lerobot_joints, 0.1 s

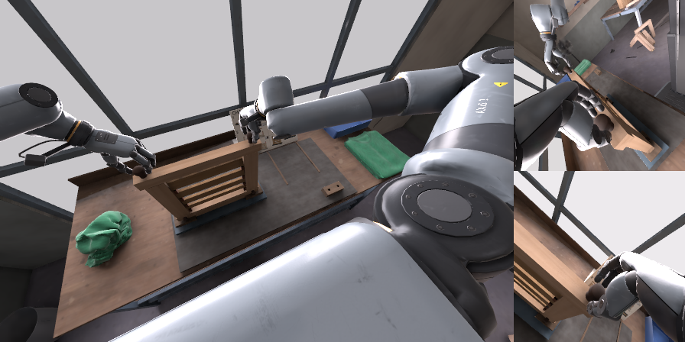R joints 72 87 -84 133 48 -54 72, 537 -193 445, -1 -1 -100, 99 13 -1, 38, tips 17 20 124, 26 74 125, 6 74 124, -13 41 66. L joints 86 73 -86 99 136 -64 -73, 535 175 446, 1 1 -100, 23 97 1, 38, tips 17 -20 123, 26 -74 125, 6 -74 125, -13 -40 67. Torso joints 921. Base. Head -24 55. Camera 115 -29 865, 52 -23 -82, -41 -91 0
{"right_j1.pos": 71.5, "right_j2.pos": 86.9, "right_j3.pos": -84.0, "right_j4.pos": 133.4, "right_j5.pos": 48.5, "right_j6.pos": -54.2, "right_j7.pos": 72.3, "right_grip.pos": 39, "right_thumb_x.pos": 17.1, "right_thumb_y.pos": 19.6, "right_thumb_z.pos": 123.8, "right_index_x.pos": 26.0, "right_index_y.pos": 73.5, "right_index_z.pos": 124.5, "right_middle_x.pos": 5.6, "right_middle_y.pos": 74.1, "right_middle_z.pos": 124.4, "right_ring_x.pos": -13.1, "right_ring_y.pos": 40.5, "right_ring_z.pos": 66.4, "left_j1.pos": 85.6, "left_j2.pos": 72.9, "left_j3.pos": -86.1, "left_j4.pos": 99.2, "left_j5.pos": 135.5, "left_j6.pos": -63.8, "left_j7.pos": -72.6, "left_grip.pos": 40, "left_thumb_x.pos": 16.8, "left_thumb_y.pos": -19.5, "left_thumb_z.pos": 123.4, "left_index_x.pos": 26.0, "left_index_y.pos": -74.1, "left_index_z.pos": 124.8, "left_middle_x.pos": 5.6, "left_middle_y.pos": -74.2, "left_middle_z.pos": 124.9, "left_ring_x.pos": -13.1, "left_ring_y.pos": -40.0, "left_ring_z.pos": 66.7, "t1.pos": 921.2, "forward.pos": 0.0, "left.pos": 0.0, "turn_left.pos": 0.0, "pan.pos": -23.9, "tilt.pos": 55.0}

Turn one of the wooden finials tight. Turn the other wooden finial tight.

{"right_j1.pos": 77.0, "right_j2.pos": 90.3, "right_j3.pos": -88.9, "right_j4.pos": 130.7, "right_j5.pos": 63.7, "right_j6.pos": -38.3, "right_j7.pos": 42.0, "right_grip.pos": 40, "right_thumb_x.pos": 16.8, "right_thumb_y.pos": 19.0, "right_thumb_z.pos": 123.4, "right_index_x.pos": 25.5, "right_index_y.pos": 73.0, "right_index_z.pos": 124.5, "right_middle_x.pos": 5.6, "right_middle_y.pos": 73.5, "right_middle_z.pos": 124.3, "right_ring_x.pos": -13.3, "right_ring_y.pos": 40.5, "right_ring_z.pos": 66.5, "left_j1.pos": 87.8, "left_j2.pos": 80.5, "left_j3.pos": -90.8, "left_j4.pos": 110.4, "left_j5.pos": 128.3, "left_j6.pos": -47.1, "left_j7.pos": -49.9, "left_grip.pos": 40, "left_thumb_x.pos": 16.7, "left_thumb_y.pos": -19.6, "left_thumb_z.pos": 123.4, "left_index_x.pos": 26.4, "left_index_y.pos": -73.6, "left_index_z.pos": 124.7, "left_middle_x.pos": 5.6, "left_middle_y.pos": -74.1, "left_middle_z.pos": 124.9, "left_ring_x.pos": -13.2, "left_ring_y.pos": -40.0, "left_ring_z.pos": 66.2, "t1.pos": 920.5, "forward.pos": 0.0, "left.pos": 0.0, "turn_left.pos": 0.0, "pan.pos": -23.9, "tilt.pos": 55.0}
